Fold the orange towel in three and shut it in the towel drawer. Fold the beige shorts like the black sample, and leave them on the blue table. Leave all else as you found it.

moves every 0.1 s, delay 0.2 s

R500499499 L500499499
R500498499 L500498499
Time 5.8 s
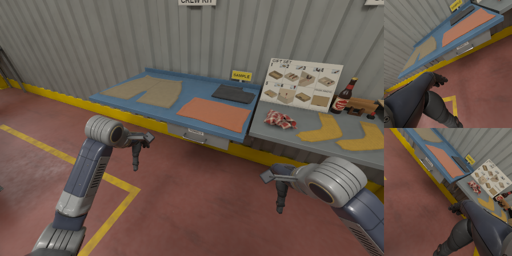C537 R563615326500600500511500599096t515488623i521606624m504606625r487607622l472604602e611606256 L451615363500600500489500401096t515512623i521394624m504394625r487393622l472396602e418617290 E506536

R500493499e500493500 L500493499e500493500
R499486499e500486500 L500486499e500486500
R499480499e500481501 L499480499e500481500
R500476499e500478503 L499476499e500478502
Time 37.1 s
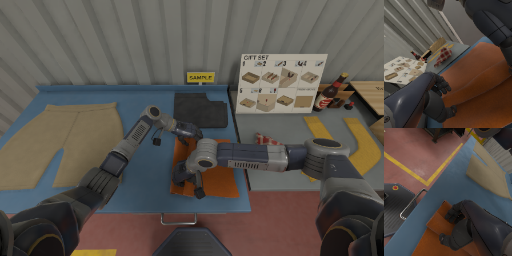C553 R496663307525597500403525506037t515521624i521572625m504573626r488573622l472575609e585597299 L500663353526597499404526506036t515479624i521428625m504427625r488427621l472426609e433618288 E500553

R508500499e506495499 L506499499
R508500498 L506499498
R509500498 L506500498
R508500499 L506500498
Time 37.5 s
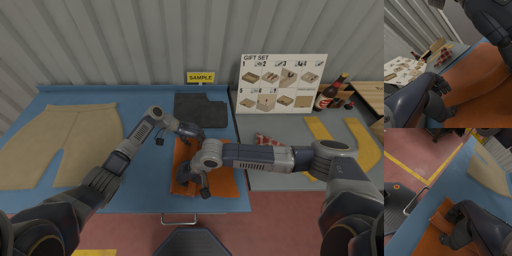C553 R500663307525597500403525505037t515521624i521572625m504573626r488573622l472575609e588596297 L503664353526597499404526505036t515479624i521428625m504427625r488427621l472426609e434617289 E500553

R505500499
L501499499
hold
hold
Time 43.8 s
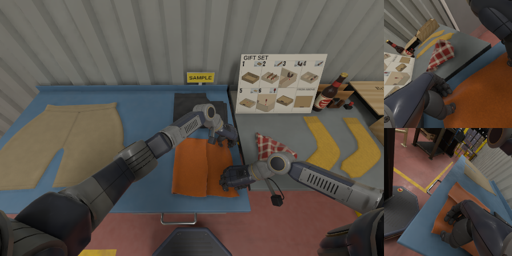C553 R539667303499600500400499502022t515528624i521564625m504564625r488563622l472565609e618589257 L539667353500600500400500502020t515472624i521438626m504436625r488435621l472436609e461604302 E500553

Rt500505500i500496500m500495500r500495500l500496500 Lt500495500i500506500m500505500r500504500l500505500
Rt500505500i500495500m500494500r500495500l500495500 Lt500495500i500507500m500505500r500504500l500504500
Rt500506500i500495500m500494500r500495500l500495500 Lt500495500i500507499m500505500r500504500l500504500
Rt501507500i500494500m500493500r500495500l500495500 Lt500495500i500508498m500505500r500504500l500505500
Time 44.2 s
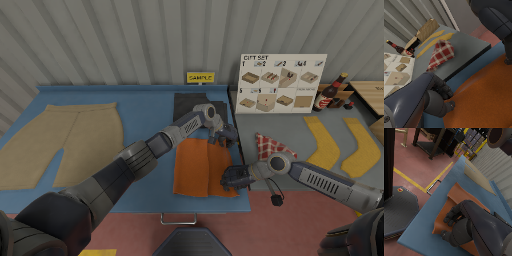C553 R539667303499600500400499502016t515530625i521561626m504560626r488557622l472559609e618589257 L539667354500600500400500502009t515467625i521444626m504442625r488440621l472442609e461604302 E500553

Rt501502499i500493499m500493499r500495500l500495500 Lt499494499m500505500r500504500l500505500
Rt501502499i500492499m500497498r500494500l500495500 Lt499498499m500505500r500504500l500505500
Ri500493499l500496500 Li499502499m500505500r500504500l500504500
Ri500494500 Lt499496499i499503499m500501499r500506500
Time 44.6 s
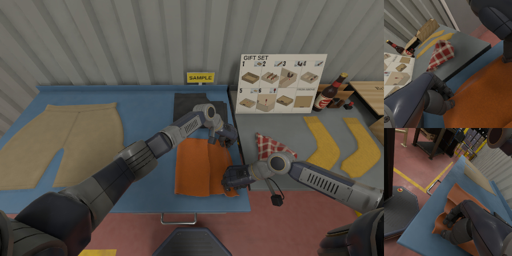C553 R539667303499600500400499502010t514530625i521555626m504555627r488551622l472552609e618589257 L539667354500600500400500502002t516465625i522448626m504448626r488445621l472448609e461604303 E500553

Ri500494499 Lt501480494i499510496m500504497r500507500
Rt501512497i500494498m500497499 Lt503466485i498518492m501507495r500505500
R499502499t503527490i499487494m500493497 Lt505457477i497524488m501511494
Rt505540481i498481490m501490495 Lt505458476
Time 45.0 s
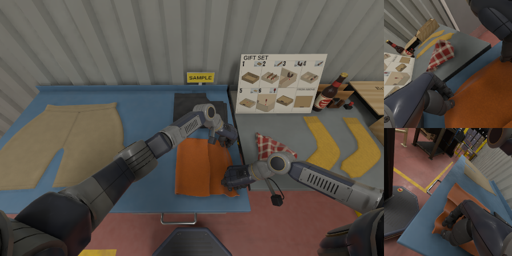C553 R539667303499600500400499502007t514531625i521550626m504555625r488547622l472549609e618589257 L539667354500600500400500502000t516464625i522448626m504449625r488452622l472451609e461604302 E500553

Rt507538479i497479488m501491495 Li496524488
Ri497480489m501490495
Rt507531482i497479489
Rt507532482m501489495
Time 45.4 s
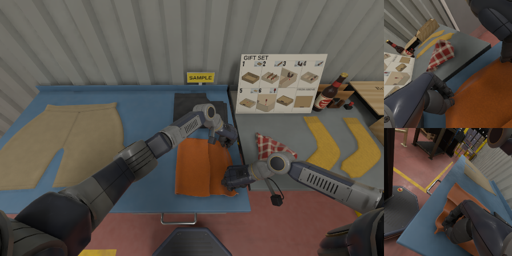C553 R539667303499600500400499502000t513543621i521549625m504553624r488547622l472549609e618589257 L539667353500600500400500502000t516462624i522448626m504449625r488453621l472451609e461604302 E500553

Ri497478489
Rm501488495
Rt507525485m500489495
hold
Rt508527484i497483490m500488495
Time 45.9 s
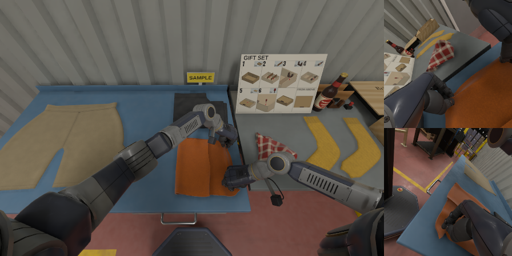C553 R539667303499600500400499502000t512549619i521543623m505551624r488547622l472549609e618590257 L539667353500600500400500502000t516462624i521448626m504449625r488453621l472451609e461604302 E500553

hold
hold
hold
hold
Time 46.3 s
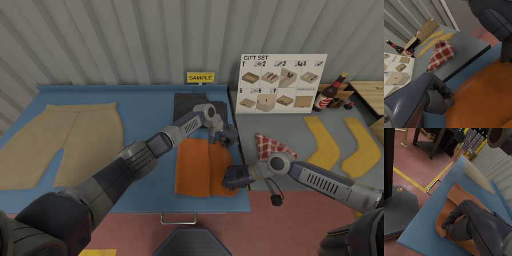C553 R539667304499600501400499502000t513549620i521543623m507552626r488547622l472549609e618590257 L539667353500600500400500502000t516462624i521448626m504449625r488453621l472451609e461604302 E500553

hold
R499499498499500499500 L498499499500500499500
R499496498499500498500 L498496499500500498500
R498493498500499497500m497486493 L497493500500500497500i497525487
R496490498500500496500 L496490500501500496500
R495488499500500495500 L495487499501500496500
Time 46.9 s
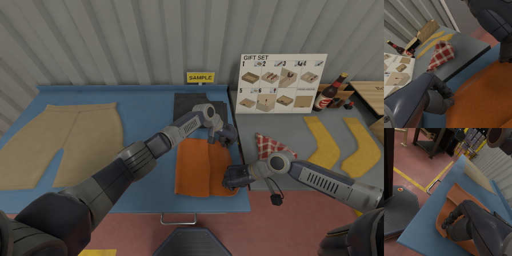C553 R539666303501600500400501502000t513549620i521543623m508553626r488547622l472549609e618589258 L539666353501600500400501502000t516462624i521448626m504449625r488453621l472451609e460604302 E500553

R493486499500500495500 L493486499500500495500
R491485499500500494500 L491485499499500494500
R488484500500500494500i498486491r500504500l500502500 L488484499500500494500
R485484500500500494500l500504500 L485483499500500494500
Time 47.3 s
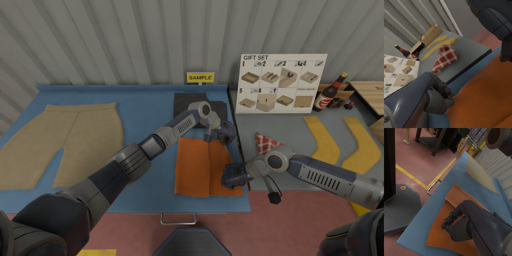C553 R537662303507600500400507502000t513549620i521543623m509553627r488547622l472549609e619585262 L538661353508600500400508502000t516462624i522448626m504449625r488453621l472451609e455607301 E500553

R482484499500500493500t506524486i498487493m496487493 L482484499500500493500
R479485499500500492500t505516491i500491496m496489495 L479485500500500492500e481506494
R478487500500500493500t504509495i501496499m497492496 L479487499500500493500e482506494
R485492499500500496500t504501499i503500501m500494498 L486492499500500496500m501512494
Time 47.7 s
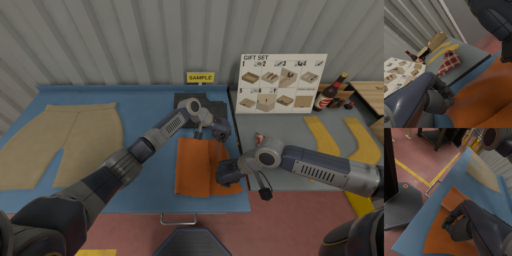C553 R532655303517599500401517502000t512550620i520544623m507554627r488551622l472552609e616582273 L532654353517598500402517502000t516462624i522448626m504449625r488453621l472451609e448610298 E500553

Rt504493502i505505502m500497499
Rt502493502i502505502 L500499499
R501500499
Rt501495501
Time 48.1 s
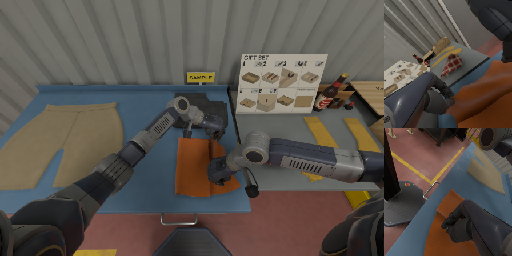C553 R526651303524597500403524502000t511547620i522544624m503553627r488551622l472553609e612581282 L527651353524597500403524502000t517462624i522448626m508449626r488453621l472451609e443612296 E500553

hold
Ri501503501
R500500499t501495502i501504501m500502500r500502500l500502500 L500500499
R501501499t500487502i502513503m500510500r499512501l498509501 L502501499500500501500
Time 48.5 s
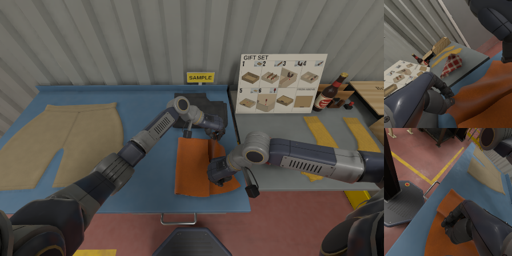C553 R526651303523597500403523502000t512544620i523548625m503552627r488551622l472553609e612581282 L527651354524597500403524502000t518462624i522448626m508449626r488453621l472451609e443612296 E500553

R503502499500500502500t500478503i501522503m500520501r500523501l500517501 L505501498500500502500
R505503500500500503500t501478501i500526501m500523500r500518500l500520500 L507502498500500502500
R506503500500500503500i500519499r501509499 L508503499500500503500
R506503500501500503500t501494500i498510497r500507499l501510499e506498490 L509504498500500504500
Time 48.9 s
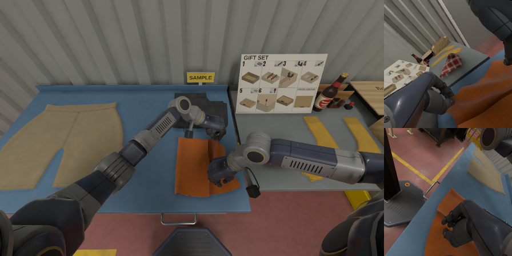C553 R527652303522597500403522502014t512531623i524558628m503561627r487562623l471562610e612581280 L528652353522597500403522502000t518462624i522448626m508449626r488453621l472451609e444612297 E500553

R507504500501500504500t501498501i498504498m501502499 L509505498500500504500
R509505500500500504500 L510506498500500504500
R509505500499500505500 L509508499500500505500
R509505500500500505500 L509508499501500505500
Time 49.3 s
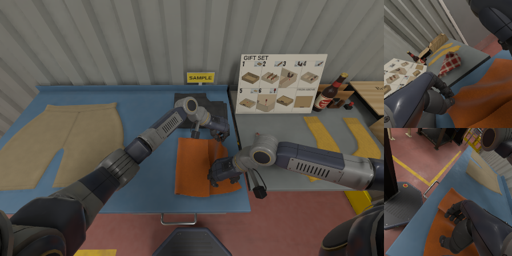C553 R530654304517599500401517502045t513517623i523576626m503577626r487576622l472578609e615581275 L532654353517598500402517502000t518462624i522448626m508449626r488453621l472451609e447610299 E500553

R509505500500500505500t501501501i499500500m500499500 L508508499501500505500
R509505500500500505500 L507509499500500505500
R508505500500500504500t501501500 L506509499500500504500
R507504500500500504500 L505510499500500504500
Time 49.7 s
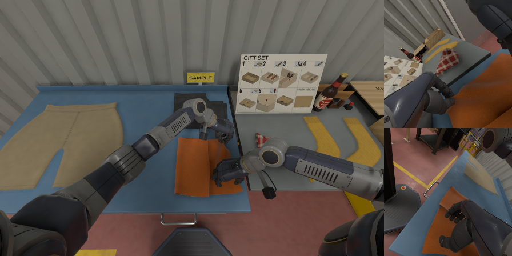C553 R534656304509600500400509502045t514517624i522577626m504577626r487577622l472579609e618583267 L536658353510600500400510502000t518462624i522448626m508449626r488453621l472451609e452607301 E500553

R507504500500500504500 L503509499500500504500
R506503500501500503500 L502508499501500503500
R505503500500500502500 L502507498501500502500
R503502500500500502500 L501505498500500502500
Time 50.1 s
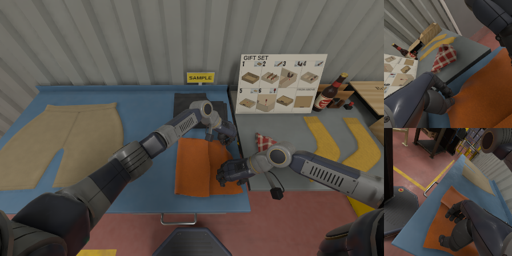C553 R537658305503600500400503502044t515518624i521577626m504576626r487577622l472579609e619585261 L538662353503600500400503502000t518462624i522448626m508449626r488453621l472451609e457605302 E500553

R501501500 L500503499
R500500499
hold
hold
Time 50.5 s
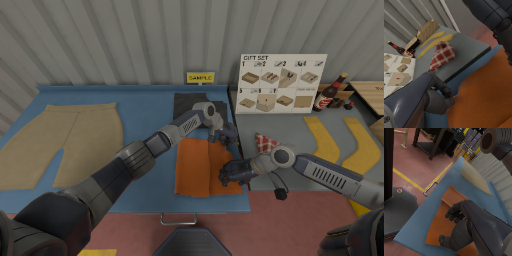C553 R539659305500600500400500502044t515518624i521577626m504576626r487577622l472579609e619586258 L539665353500600500400500502000t518462624i522448626m508449626r488453621l472451609e459604302 E500553

R499501499t500503500i500496500m500497500r500496500l500496500
R500503500t501506499i500495499m500498499
R500504500t500503500i500497500m500497500
R500505500t501506499i500495499m500498499
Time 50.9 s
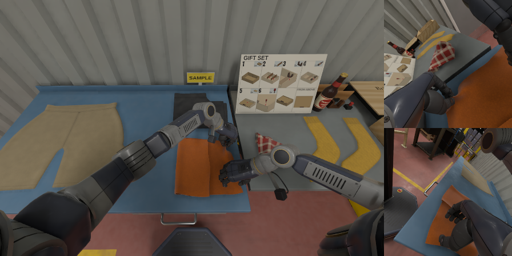C553 R539660305500600500400500502041t515519624i521575626m504575626r487575622l472577609e619586258 L539665353500600500400500502000t518462624i522448626m508449626r488453621l472451609e459604302 E500553

R500507500t500498500i501500500m500501500
R500508501t500498500i500501500m499500500
R500508501m500500501e498503504
R500508500e499501504
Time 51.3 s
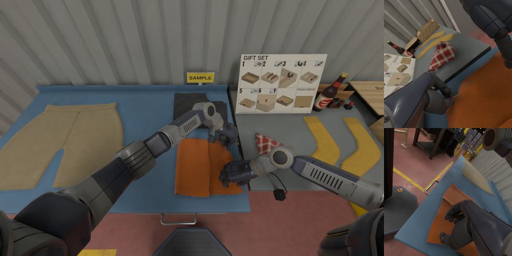C553 R540663306500600500400500502035t515523624i521571625m504573625r487573622l472575609e619587258 L539665353500600500400500502000t518462624i522448626m508449626r488453621l472451609e459604302 E500553

R501507500e498503502
R501506501
R500505500500500500500
R499504500
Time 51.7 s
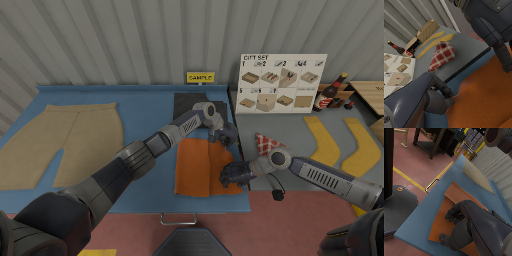C553 R540666306500600500400500502037t515521624i521573625m504573626r487573622l472575609e618588258 L539665353500600500400500502000t518462624i522448626m508449626r488453621l472451609e459604302 E500553

hold
Rt500500501
Rm500501500
hold
Rt500504500i500496500m500496500r500495500l500496500
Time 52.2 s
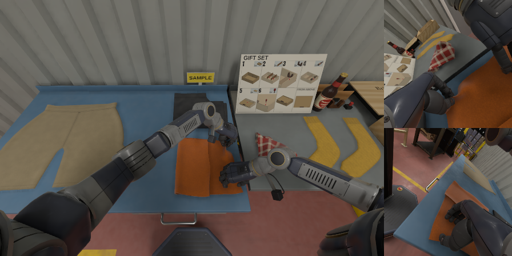C553 R540667307499600500400499502037t515520624i521572625m504572625r487573622l472575609e618590259 L539665353500600500400500502000t518462624i522448626m508449626r488453621l472451609e459604303 E500553

R499501499t500506500i500495500r500494500l500495500
R498501499i500495500m500495500r500494500l500495500
R497502499t500505500i500495500m500495500r500494500l500495500
R496502499t500505500i500495500m500495500r500494500l500495500
R496501499t500506500i500495500m500495500r500494500l500495500
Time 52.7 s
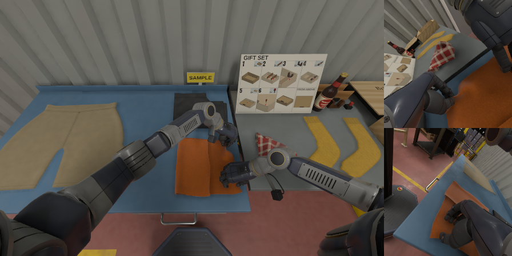C553 R540667307500600500400500502029t515525625i521568625m504569625r487568622l472571609e618590259 L539665353500600500400500502000t518462624i522448626m508449626r488453621l472451609e459604303 E500553

R497502499t500506500i500495500m500495500r500494500l501495500
R497502499t500506500i500495500m500495500r500494500l501495500
R497502499t500506500i500495500m500495500r500494500l500495500
R496502499t500506500i500494500m500495500r500494500l500495500
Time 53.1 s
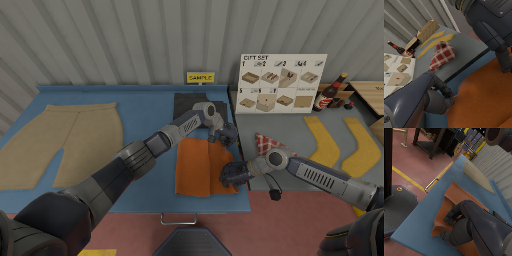C553 R539667307500600500400500502018t515530625i521563626m504563625r487560622l472564609e617590260 L539665353500600500400500502000t518462624i522448626m508449626r488453621l472451609e459604303 E500553

R496502499t500507499i500494500m500495500r500494499l500495500
R497502499t500507499i500494500m500495500r500494499l500495500
R497502499t500507499i500494499m500495500r500494500l500495500
Rt500502499i500493499m500495500l500495500
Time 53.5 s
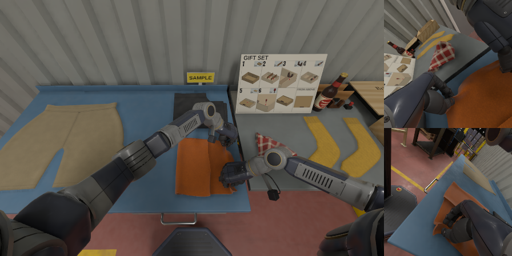C553 R537667307500600500400500502007t515535625i521556626m504557625r487553622l472558609e617590260 L539665353500600500400500502000t518462624i522448626m508449626r488453621l472451609e459604303 E500553

Ri500493499m500495500l500495500
Ri500493498m500494499l500496500
Rt501505499i500497499m500498499
Rt502521493i499490496m500496497
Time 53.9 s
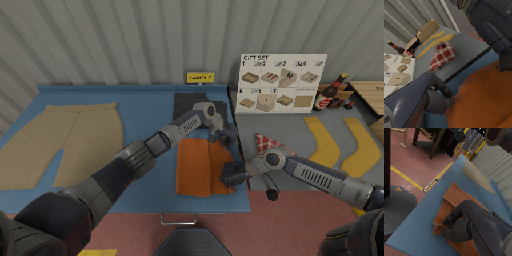C553 R536667307499600500400499502003t514534625i521552626m504552626r487547622l472552609e617590261 L539665353500600500400500502000t518462624i522448626m508449626r488453621l472451609e459604303 E500553

Rt504535485i498482492m500493495
Rt506544476i497476488m501489494
hold
hold
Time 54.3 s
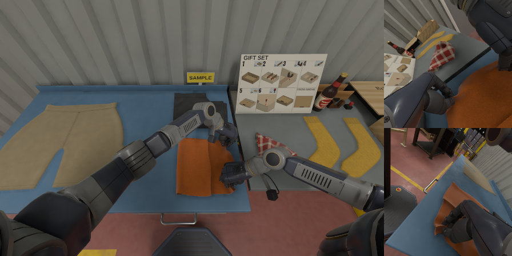C553 R536667307499600500400499502000t514536625i520551626m504550625r487547622l472549609e617590261 L539665353500600500400500502000t518462624i522448626m508449626r488453621l472451609e459604303 E500553

hold
R499499498500500499500 L499498499500500499500
R499497498500500498500 L498495499500500498500
R498494499500500497500 L497493499500500497500
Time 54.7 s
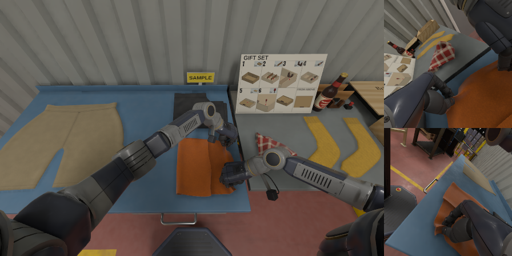C553 R536667307500600500400500502000t515537624i521550626m507551625r487547622l472549609e617590261 L539665353500600500400500502000t518462624i522448626m508449626r488453621l472451609e459604303 E500553

R497490499500500496500 L497491499500500496500
R495488499500500496500 L496489499500500496500
R494487499500500495500 L494487499500500495500
R492486499500500494500e498488520 L491486499500500494500
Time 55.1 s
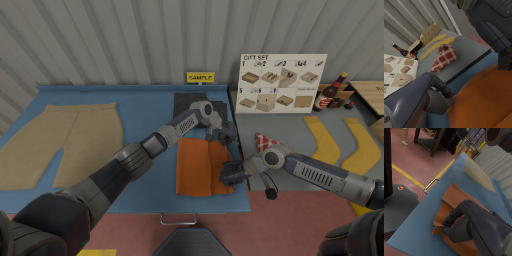C553 R536664306505600500400505502000t515537625i521550626m507551625r487547622l472549609e617588263 L538662353505600500400505502000t518462624i522448626m508449626r488453621l472451609e457605302 E500553

R490485499500500494500e497487522 L489486499500500494500
R487485498500500494500 L486486500500500494500
R485485498500500493500 L483486500500500493500
R482486498500500492500 L480487499500500492500
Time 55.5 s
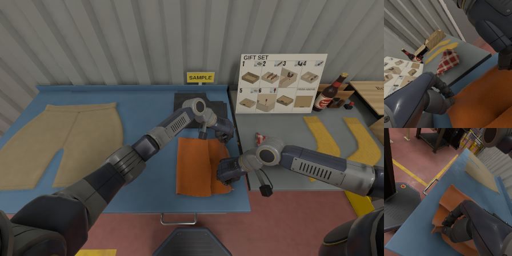C553 R533658306513599500401513502000t515537625i521550626m507551625r487547622l472549609e617583271 L535656353513599500401513502000t518461624i522448626m508449626r488453621l472451609e452608300 E500553

R479487498500500492500 L477489500500500492500e481507492
R477490498500500492500 L475492500500500492500
R478492498501500493500 L476494500500500493500
R486495498501500496500 L485496499500500496500
